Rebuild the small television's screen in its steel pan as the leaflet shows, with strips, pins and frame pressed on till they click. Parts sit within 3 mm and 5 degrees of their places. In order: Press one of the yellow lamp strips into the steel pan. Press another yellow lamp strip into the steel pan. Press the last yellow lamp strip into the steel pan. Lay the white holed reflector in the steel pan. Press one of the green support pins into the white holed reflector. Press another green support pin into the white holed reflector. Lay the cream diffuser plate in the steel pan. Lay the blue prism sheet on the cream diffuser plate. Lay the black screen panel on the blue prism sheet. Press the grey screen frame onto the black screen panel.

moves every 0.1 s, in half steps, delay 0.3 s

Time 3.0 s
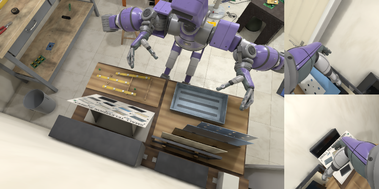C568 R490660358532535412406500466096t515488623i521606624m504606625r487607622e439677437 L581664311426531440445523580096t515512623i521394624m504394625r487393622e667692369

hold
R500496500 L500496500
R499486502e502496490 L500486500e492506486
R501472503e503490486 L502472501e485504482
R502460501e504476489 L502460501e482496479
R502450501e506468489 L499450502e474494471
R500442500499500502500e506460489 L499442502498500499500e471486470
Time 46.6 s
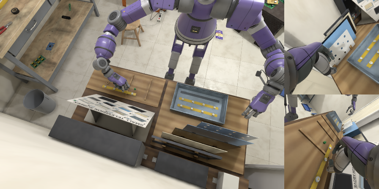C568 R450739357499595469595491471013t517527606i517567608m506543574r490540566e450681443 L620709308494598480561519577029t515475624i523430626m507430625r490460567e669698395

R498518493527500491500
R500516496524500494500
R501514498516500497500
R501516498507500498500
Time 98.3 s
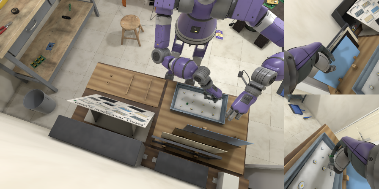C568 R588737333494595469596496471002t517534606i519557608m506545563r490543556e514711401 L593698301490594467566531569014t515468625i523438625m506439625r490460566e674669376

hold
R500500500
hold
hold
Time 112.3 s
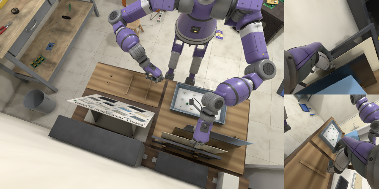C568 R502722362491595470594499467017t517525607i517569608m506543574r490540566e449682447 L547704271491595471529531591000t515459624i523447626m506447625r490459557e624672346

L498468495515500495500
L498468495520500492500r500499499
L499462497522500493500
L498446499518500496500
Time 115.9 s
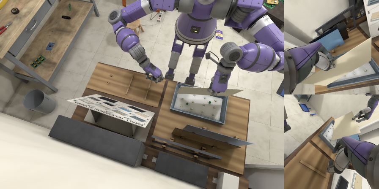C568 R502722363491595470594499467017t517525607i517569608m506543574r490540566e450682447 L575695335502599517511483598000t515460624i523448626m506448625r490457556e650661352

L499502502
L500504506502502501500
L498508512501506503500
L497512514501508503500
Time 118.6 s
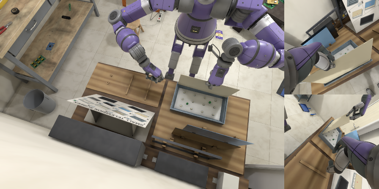C568 R502722363491595470594499467017t517525607i517569608m506543574r490540566e450682447 L576700347503599517532483593000t515459624i524448625m507447624r490457556e656664356

L494504481512500496500t500501500i500499500m500499500
L491508471512500496500t500499500i500500499m501500500
L490514464510500495500t500499500i500499500m500499500
L487518459510500495500
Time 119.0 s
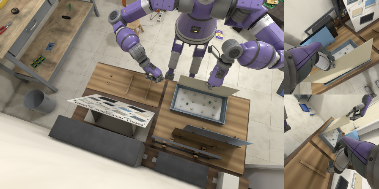C568 R502722363491595470594499467017t517525607i517569608m506543574r490540566e450682447 L575700346505598521531478592000t515461625i525447626m506447625r490457556e655663356

L486524452510500495500t500505499i500494500m500494500e475504487
L484530450510500495500t500502499i499497500m500497500r500501503e473504486
L484538450t500507499i499493499m500493500r500502505
L486544452t500503500i500498500m500498500r500501505
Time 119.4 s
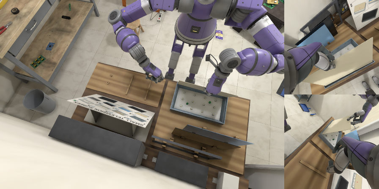C568 R502722363491595470594499467017t517525607i517569608m506543574r490540566e450682447 L573703339508595529530470590001t515461625i525445626m507445625r490457556e651665354

L486550457500502500500t500508500i500493500m500493500r500501505
L489554462t500504500i500497500m500497500r500501505
L488556468t500508500i500492500m500492500
L491556473t500503500i500497500m500497500
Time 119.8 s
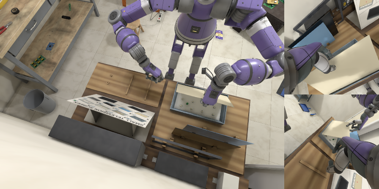C568 R502722362491595470594499467017t517525607i517569608m506543574r490540566e449682447 L570712329510594533530465589013t515467624i524439625m507439625r490459561e646667351

L493554478t500507501i499492500m500493501r500500501
L494552481t500507500i499491499m500494500r500500501
L495546483i499491499
L496538488i500494500
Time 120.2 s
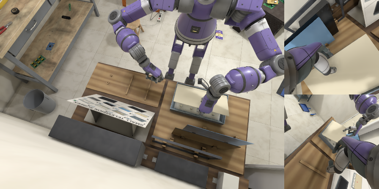C568 R502722362491595470594499467017t517525607i517569608m506543574r490540566e449682447 L567725322511594534530465588028t515475624i524431626m507431625r490460565e642673351

L498526493i500499500
L500516496i501503500m499499500
L499508497
L499502497
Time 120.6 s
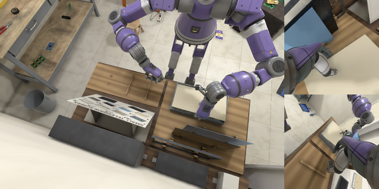C568 R502722362491595470594499467017t517525607i517569608m506543574r490540566e449682447 L567733319511594533530465589041t515480624i523421625m507426625r490460566e640677352

L498498493i500502500
L498498489
L496498488i499502501
L496498488
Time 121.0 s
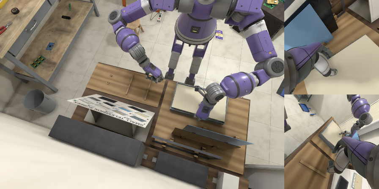C568 R502722362491595470594499467017t517525607i517569608m506543574r490540566e449682447 L566734318511594533530465589040t515481624i524424625m506425625r490460566e640677352

L497498490
Le499492497
L500502500i500499499
hold
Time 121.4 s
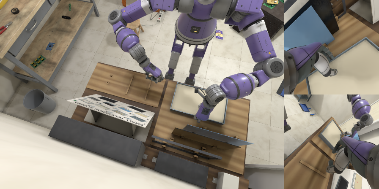C568 R502722363491595470594499467017t517525607i517569608m506543574r490540566e449682447 L566734316511594533530465589040t515481624i523426626m506425625r490460566e638677351

hold
hold
hold
L501490503497498501500
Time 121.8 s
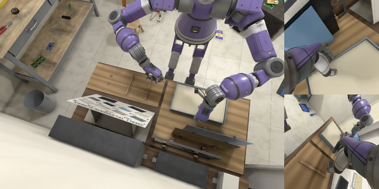C568 R502722363491595470594499467017t517525607i517569608m506543574r490540566e450682447 L566734316511594533530465589040t515481624i523426625m506425625r490460566e638676351

L500476504492498504500
L502454505485500505500
L507436505478500507500t500498500i500501500m500502500
L515420495471500509500t500493500i500507500m500508500
L524416481469500510500t500489500i500510500m500512500
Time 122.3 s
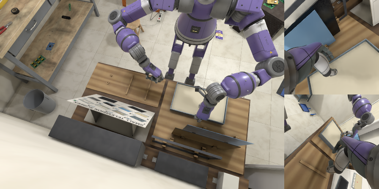C568 R502722362491595470594499467017t517525607i517569608m506543574r490540566e450682447 L566729316508596528531471591040t515481624i523425625m506425625r490460566e641675351

L531418469469498510500t500490500i500510500m500511500
L535422462469498510500t501499500i501500500m500501500e545468517
L536426456466500511500t501494499i500503500m500503499r500500498e544470518
L532434448467500509500t500498500i500503500m500502500r500500501e540476519
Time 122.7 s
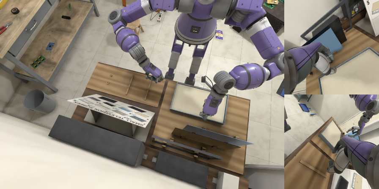C568 R502722363491595470594499467017t517525607i517569608m506543574r490540566e450682447 L570712312501600506531494595020t515471624i523435625m506436625r490460566e650669354

L530446436467498509500r500500501
L528456425469498510500i500501500m500501500r500500501
L523474425473500509500t501492498i500503499m500504498r500500498
L519484430478500507500t500501500i500499500m500501500r500500499
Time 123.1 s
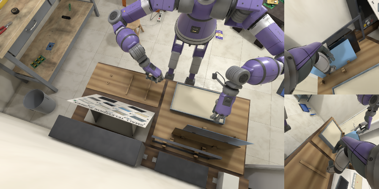C568 R502722363491595470594499467017t517525607i517569608m506543574r490540566e449682447 L576699302495599485531516594015t515468624i523437625m506438625r490460566e657665357

L512492451483500505500t500495499i500502500m500503500r500500499
L505494470490500503500t499503501i500500501m500498501r500500501
L501498485495500502500t500498500i500501500m500501500
Lt500503501i500499500m500498500
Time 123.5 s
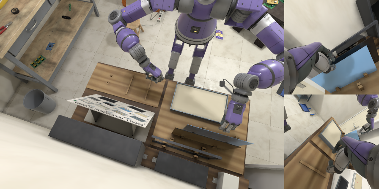C568 R502722362491595470594499467017t517525607i517569608m506543574r490540566e449682447 L580693285489594466529535589011t515466623i524438625m506441625r490460565e659665359

hold
hold
hold
hold
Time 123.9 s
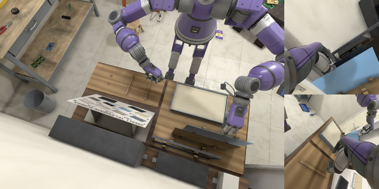C568 R502722363491595470594499467017t517525607i517569608m506543574r490540566e449682447 L580693283488593464528538588013t515467624i524438625m506439625r490460566e659665359

hold
L501502498503500499500
L500506496508500496500
L495512490515500495500
L494516487522500493500
L493520485526500493500
L493522485527500491500
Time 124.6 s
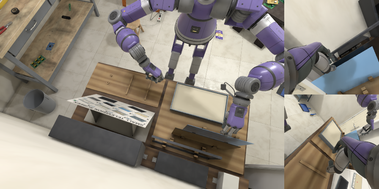C568 R502722363491595470594499467017t517525607i517569608m506543574r490540566e449682447 L581694283489594467529535589013t515467624i524438625m506439625r490460566e659665358

L494522487522500493500
L496520492514500497500
L499522497507500498500
L501524498
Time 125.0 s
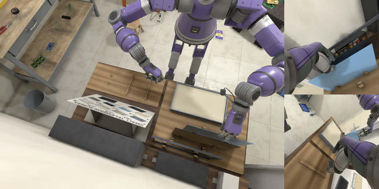C568 R502722363491595470594499467017t517525607i517569608m506543574r490540566e449682447 L579699281495599485530515594013t515467624i524438625m506439625r490460566e650664353

L501524498
L500520500
L500512500
hold
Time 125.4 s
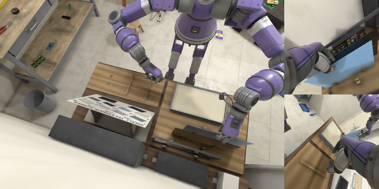C568 R502722363491595470594499467017t517525607i517569608m506543574r490540566e449682447 L579703280497599490530510595013t515467624i524438625m506439625r490460566e649665352

hold
Lt500498500i500502500m500502500
Lt500496500i500504500m500504500
Lt500496500
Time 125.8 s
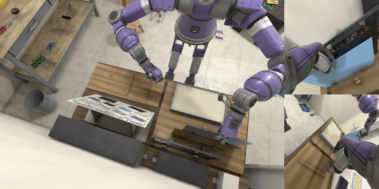C568 R502722363491595470594499467017t517525607i517569608m506543574r490540566e449682447 L579705280497599490530511595013t515467624i524438625m506439625r490460566e649666353

Lt500496500i500504500m500504500
Lt500496500i500504500m500504500
Lt500496500i500504500m500504500
Lt500496500i500505500m500504500
Li500505500m500502500
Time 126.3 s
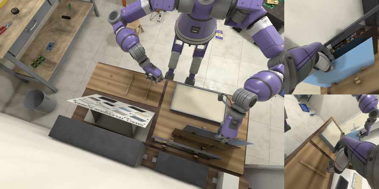C568 R502722363491595470594499467017t517525607i517569608m506543574r490540566e449682447 L579705280497599490530511595004t515463624i524443625m506444625r490460566e649666353

Lt500495498i499502499m500502499
Lt501488495i499504497m500504497r500500497
Lt502483493i498506497m500507496
Lt502485494r500500497
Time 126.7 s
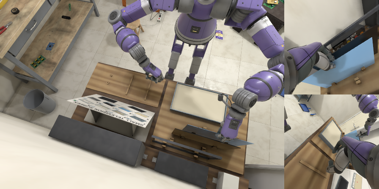C568 R502722363491595470594499467017t517525607i517569608m506543574r490540566e449682447 L579705280497599490530511595000t515461625i524447626m506447625r490460566e649666353

Li498507497r500500497
L500500500
Lr500500497
L500494500
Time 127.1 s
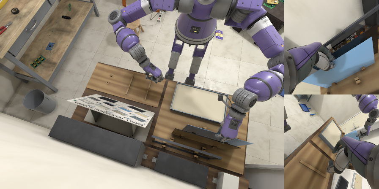C568 R502722363491595470594499467017t517525607i517569608m506543574r490540566e449682447 L579705280497599490530511595000t515458624i523447625m507447625r490460563e649666353

L500486500r500499497e501488498
L500478500
L500474500
L500466500m499508496r500499498
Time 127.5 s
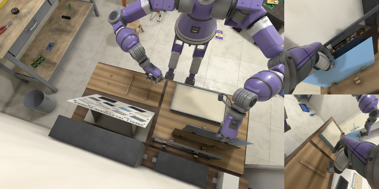C568 R502722362491595470594499467017t517525607i517569608m506543574r490540566e449682447 L579705280497599490530511595000t515458624i523447625m507447625r490460559e649666353

L499456502
L499448508501498498500
L498448518503496499500
L494468547506494500500
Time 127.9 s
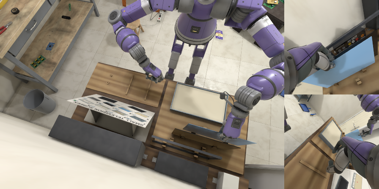C568 R502722362491595470594499467017t517525607i517569608m506543574r490540566e449682447 L579697280497599490530511595000t515458624i523447625m507447625r490458556e649662352

L495492573511490500500
L495506590511486498500e516494508
L495508590512486496500e512492507
L492508591514488497500e507496505
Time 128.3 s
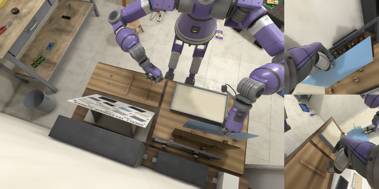C568 R502722362491595470594499467017t517525607i517569608m506543574r490540566e449682447 L578691289497600494526507596000t516459624i523447625m507447624r490458556e651660352

L493508589513488499500e504500501
L494510592513486499500e502502501
L495510590514486497500e497502497
L494506585513488499500e491498497
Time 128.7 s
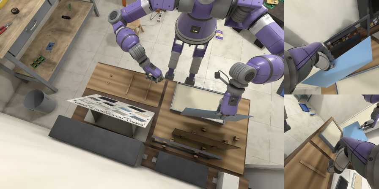C568 R502722362491595470594499467017t517525607i517569608m506543574r490540566e450681447 L577692306499600501518499598000t516459624i523447625m507447624r490458556e652659353

L494510581511488498500
L495506566510490497500
L496506552510492497500
L498504535
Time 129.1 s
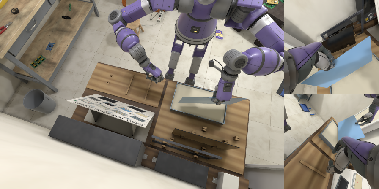C568 R502722362491595470594499467017t517525607i517569608m506543574r490540566e449682447 L576694326500600510507490599000t516459624i523447625m507448624r490458556e652659353

L497502525504498500500
hold
hold
L500500500i499506498r500499500
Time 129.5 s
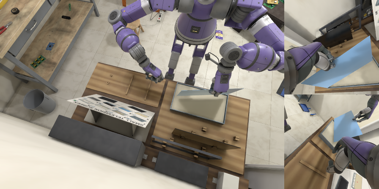C568 R502722362491595470594499467017t517525607i517569608m506543574r490540566e449682447 L576694335501599514504486599000t516459624i523447625m507448624r490458556e650660352

hold
hold
hold
hold
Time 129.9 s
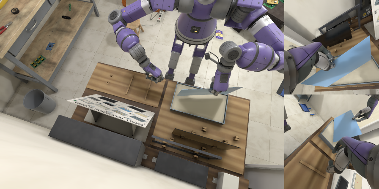C568 R502722362491595470594499467017t517525607i517569608m506543574r490540566e449682447 L575695336501599515503485599000t516458624i524446625m507448624r490457556e650660352

L500502500
L498504499500502500500
L496506500500506500500
L495508502499510502500
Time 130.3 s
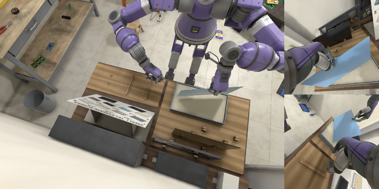C568 R502722363491595470594499467017t517525607i517569608m506543574r490540566e449682447 L575695336501599515503485599000t516459624i524447625m507448624r490457556e650660352

L495510502499512502500
L497510501500510500500
L497512501
L499514502500502500500
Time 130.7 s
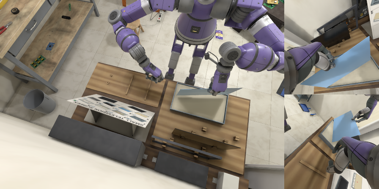C568 R502722363491595470594499467017t517525607i517569608m506543574r490540566e449682447 L574696336501599514509486599000t516459624i524447625m507448624r490457556e651661352

L500512506502504501500
L501506509502506501500
L503502516499508502500
L502500522500512500500
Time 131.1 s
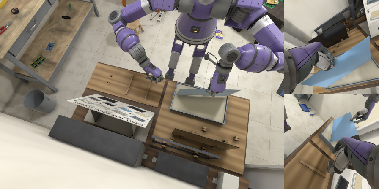C568 R502722362491595470594499467017t517525607i517569608m506543574r490540566e449682447 L574699336501599515513485598000t516459624i524447625m507448624r490457556e651662353

L503500527500516500500
L504500529500520500500
L504500529500518500500
L505500527500516500500
